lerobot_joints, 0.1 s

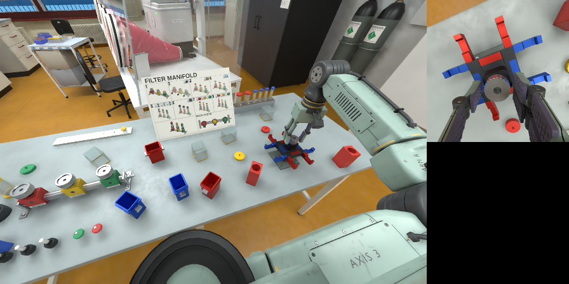R joints 99 102 -81 86 101 -99 10, 549 -453 134, 0 0 -100, 35 93 0, 46. Torso joints 619. Base. Head -17 46. Camera 233 -24 550, 67 -20 -72, -29 -96 0
{"j1.pos": 98.8, "j2.pos": 101.5, "j3.pos": -81.2, "j4.pos": 86.3, "j5.pos": 101.0, "j6.pos": -99.3, "j7.pos": 10.0, "grip.pos": 38, "t1.pos": 619.4, "forward.pos": 0.0, "left.pos": 0.0, "turn_left.pos": 0.0, "pan.pos": -17.1, "tilt.pos": 45.9}

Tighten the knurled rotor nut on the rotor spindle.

{"j1.pos": 98.7, "j2.pos": 100.5, "j3.pos": -80.1, "j4.pos": 86.4, "j5.pos": 99.9, "j6.pos": -100.2, "j7.pos": -18.3, "grip.pos": 38, "t1.pos": 618.9, "forward.pos": 0.0, "left.pos": 0.0, "turn_left.pos": 0.0, "pan.pos": -17.0, "tilt.pos": 45.9}
